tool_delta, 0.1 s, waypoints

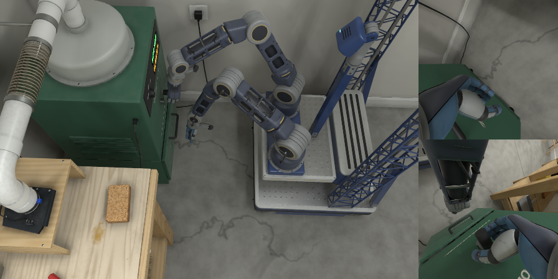R -165 1282 850, -23 84 50, -4 50 -86, 41, tips 12 12 104, 18 66 105, 3 66 106, -10 66 102. L -107 1636 790, -19 76 -62, 10 -61 -78, 20, tips 12 -23 105, 17 -56 105, 3 -56 105, -10 -56 102. Camera 1818, -1 90 44, 100 1 0

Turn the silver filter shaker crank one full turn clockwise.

R499500524500500500488t500505500i500495500m500495500r500497500 L533542498501504503506t500504500i500497500m500496500r500496500
